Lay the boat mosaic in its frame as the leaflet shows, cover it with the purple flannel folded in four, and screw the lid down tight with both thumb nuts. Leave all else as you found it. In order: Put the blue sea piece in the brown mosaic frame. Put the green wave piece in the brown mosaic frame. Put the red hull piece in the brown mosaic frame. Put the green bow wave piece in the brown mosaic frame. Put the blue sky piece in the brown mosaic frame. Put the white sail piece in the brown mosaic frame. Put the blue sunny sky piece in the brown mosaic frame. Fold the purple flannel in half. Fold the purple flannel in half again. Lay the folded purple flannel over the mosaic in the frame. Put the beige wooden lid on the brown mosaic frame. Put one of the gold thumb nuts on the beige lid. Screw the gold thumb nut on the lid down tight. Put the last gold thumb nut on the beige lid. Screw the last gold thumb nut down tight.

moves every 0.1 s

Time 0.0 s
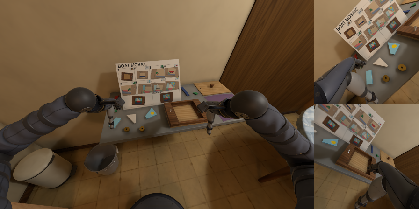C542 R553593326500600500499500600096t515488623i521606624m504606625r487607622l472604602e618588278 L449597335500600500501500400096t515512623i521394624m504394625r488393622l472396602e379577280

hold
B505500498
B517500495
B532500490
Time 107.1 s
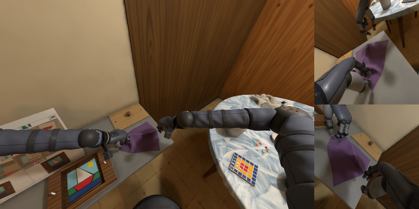C542 R510637338500600500428500569020t515530624i524564626m506564625r490540566l478539559e602565303 L452641320500600500432499426010t515465624i524441625m506439625r490460566l478461560e371555274

L497518503501506499500e499512498
L499518501e501514500
L500515500500500500500
L500510500
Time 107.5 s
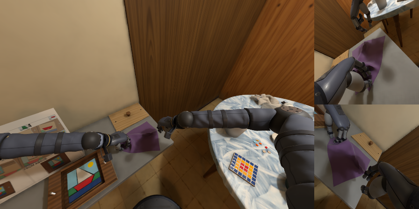C542 R510637338500600500428500569020t515530624i524564626m506564625r490540566l478539559e602565302 L452649320500600500430500428012t515467624i524440626m506439625r490460566l478461560e371560274

L500506500
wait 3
L500501499
L500502498500501500500
L501502494500503500500
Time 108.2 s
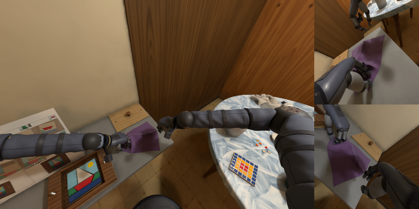C542 R510637338500600500428500569020t515530624i524564626m506564625r490540566l478539559e602566303 L452650320500600500430500428012t515466624i524440625m506439625r490460566l478461560e371561274

L502502489500505500500
L503502485500506500500
L503502484500507500500
L504502484500507500500
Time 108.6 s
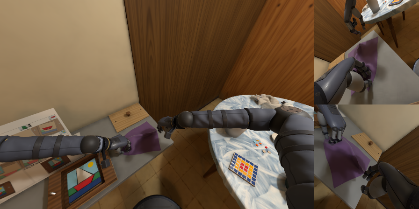C542 R510637338500600500428500569020t515530624i524564626m506564625r490540566l478539559e602566303 L453650315500600500424500435011t515466624i524440625m506439625r490460566l478461560e370561273

L506502486499508500500t501502500
L509502486499508500500
L510501487500508500500e501503502
L510501487500509500500e502505502
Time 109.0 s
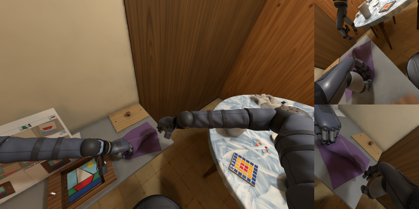C542 R510637338500600500428500569020t515530624i524564626m506564625r490540566l478539559e602565302 L457649309500600500417500445012t515467624i523440625m506439625r490460566l478461560e371561273

L510501487500509500500e503502505
L511501487500509500500
L512501489500509500500i501499500
L512501490499509500500t501500501
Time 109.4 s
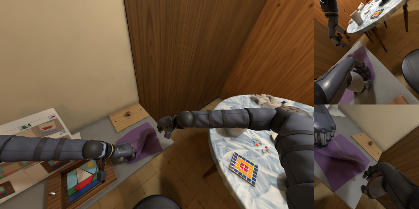C542 R510637338500600500428500569020t515530624i524564626m506564625r490540566l478539559e602565303 L462649304500600501410500457013t515467624i524440625m506439625r490460566l478461560e373561276

L513501490499509500500e506504509
L513501490500509500500i500499500
L513502490500509500500i499500500
L512502491500509500500
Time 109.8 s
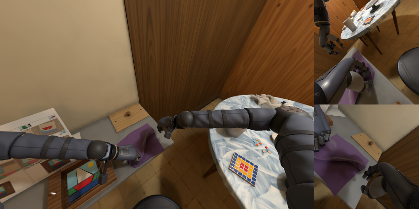C542 R510637338500600500428500569020t515530624i524564626m506564625r490540566l478539559e603565303 L467649300500600500405500469013t514467625i524439625m506439625r490460566l478461560e376562281

L510501492500508500500
L506496495t502499500
L502490498e497497497
L500480500t500499499e494493493
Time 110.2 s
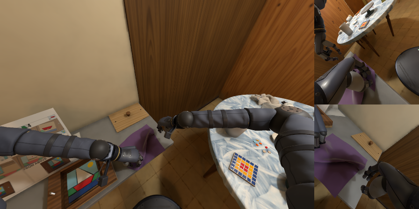C542 R510637338500600500428500569020t515530624i524564626m506564625r490540566l478539559e602565302 L470647297500600500403500476012t516467625i523440625m506439625r490460566l478461560e377561283

L500473500e493486493
L501474500
L501480500
L500489500
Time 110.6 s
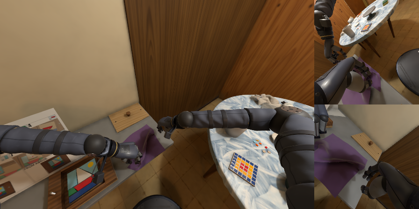C542 R510637338500600500428500569020t515530624i524564626m506564625r490540566l478539559e602566303 L470638298500600500403500476012t516466624i523440625m506439625r490460566l478461560e375555281

hold
hold
L500500500
Rt500503500i500495499m500496500 L500500501
Rt500504500i500494499 L495500505e496500495
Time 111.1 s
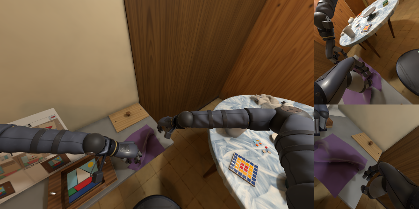C542 R510637338500600500428500569018t515530624i524563626m506564625r490540566l478539559e602565303 L470636298500600500403500476012t516466624i523440625m506439625r490460566l478461560e375555281

Ri500495500m500495500 L489500510e495501491
R499500499500499500500t500503500 L483501516e492499488
R496500496500497500500t500501500i499500500m500499500 L478501521500499500500e492502485
R487499487499491501500t501506499i499497499m500497499r500500498l500500499 L476501523
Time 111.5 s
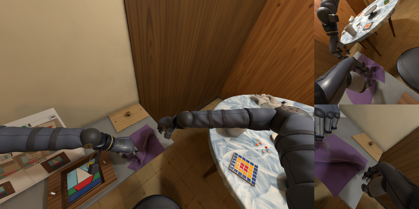C542 R509637338500600500427500568010t515534624i524558625m506559625r490540566l478539559e602565303 L464636303500600500403500476012t516466624i523440625m506439625r490460566l478461560e372555275

R477499478499484502500t500499500i500499500m501500500r500500501l501500500 L476501523500499500500
R471499472499480503500t500504499i500497499m500498499r500500499l500500499 L476501524500499500500
R468499468498478504500t500499501i501501501m500501501r500500501l500500501e481493512 L476501524500499500500
R467498468498477504500t500502500i500499500m500499500l500499500 L476502523
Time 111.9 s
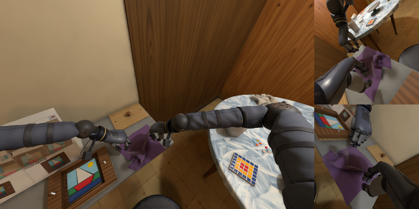C542 R499637327497600498412498548005t515536623i523556625m506558624r490540565l479539559e596564307 L454636314500600500403500474012t516466624i523440625m506439625r490460566l478461560e369554271

R467498468499477504500t501505498i500498499m500497499r500501498l501500498 L479502520500499500500
R467498468499477505500t500499500i500501500m500501500r500500501l501500500 L487501513
R467499467499477505500m500501501r500500501l500500501 L494500506
R467499468500477505500m500502501 L498500502
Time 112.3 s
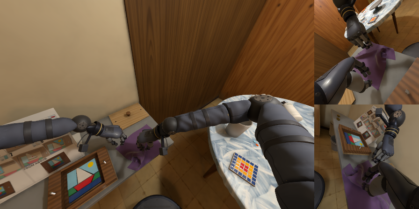C542 R484636313492599494401493514003t516538623i523556625m506557625r490540565l479539559e584561312 L446637321500600500404500473012t516466624i523440625m506439625r490460566l478461560e369555270

R468499468500478505500
R470500470500479505500
R473503474500481505500 L500502500
R483509483500488503500 L500508500
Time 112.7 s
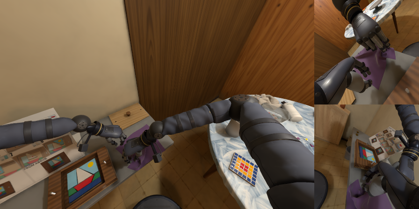C542 R468636298487599490404485478007t515536624i524558625m506558625r490540566l478539560e572565316 L446637321500600500404500473012t516466624i523440625m506439625r490460566l478461560e369555270

R493516492500495502500e492515499 L501514500
R498520498e496514498 L501517500
R500521500e497513498 L500519500
R501518500 L500518500
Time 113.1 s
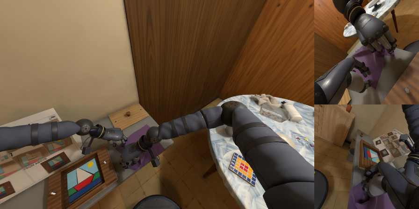C542 R466644296486598490405483474007t515536624i524558625m506558625r490540566l478539560e568571315 L446645321500600500404500473012t516466624i523440625m506439625r490460566l478461560e370557272

R500514500 L500515499
R500509500 L500509500
R501506500 L500505500
L500502500
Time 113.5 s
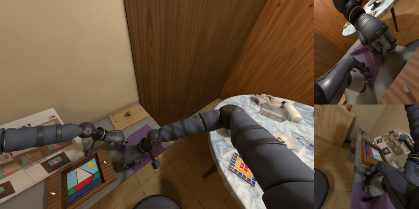C542 R466649296486598490405483474007t515536624i524558625m506558625r490540566l478539560e568574314 L446649321500600500404500473012t516466624i523440625m506439625r490460566l478461560e371559273

hold
R500500500t500499501 Lt499501500
hold
Li501500500
R500501500 L500501500t499500501
R500502500 L500502500
L498502502500501500500t500495499i499502500m500503499r500500499l501500499
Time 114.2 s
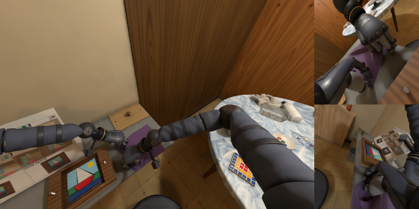C542 R466649296485598490405483474007t515536624i524558625m506558625r490540566l478539560e568574314 L446649321500600500404500473012t515466625i524440625m506439625r490460566l478461560e371560274

L496503506500503500500t501494498i499503499m500504499r500500497l501500497
Rt500498500 L494503510500505500500t500497499
L493502512500506500500m500501500r500500497l500500497
L492502513500506500500t499503501i500499501m500499501r500499498l500499498
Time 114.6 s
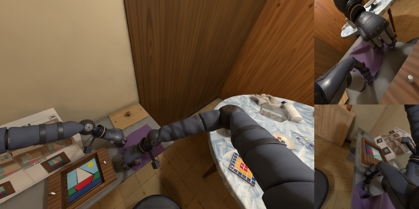C542 R466649296486598490405483474007t515536624i524558625m506558625r490540566l478539560e568574314 L444650324500600500402500478003t516461623i523443624m506443624r490460563l479461557e371561275

R500502500 L492502512500506500500r500499499l500499500
Rt499498501 L491502513500506500500r500499501
R500502500 L491502513500506500500l500500501e505501508
Rt499497501 L491503513500506500500l500501501
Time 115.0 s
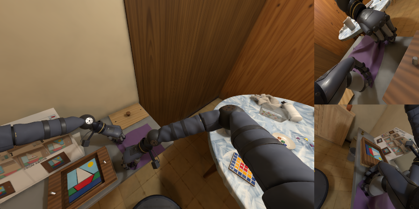C542 R466649296485598490405483474007t515536624i524558625m506558625r490540566l478539560e568574315 L441650329500600500401500487005t515463624i523442625m506442625r490459563l479460557e373562277

L492503514500506500500r500500501
L491503513500506501500l501500501
L491503513500506501500r500500501
Rt500497501 L493503511500505500500
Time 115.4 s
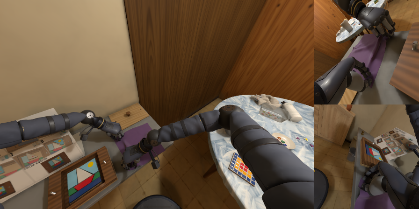C542 R466649296485598490405483474007t514536624i524558625m506558625r490540566l478539560e568575315 L437650336500600500400500497006t515463624i523442625m506442625r490459564l479460558e375564280

L494503509500504500500
Rt501496501
Lr500501501l500501501
hold
Rt501495501
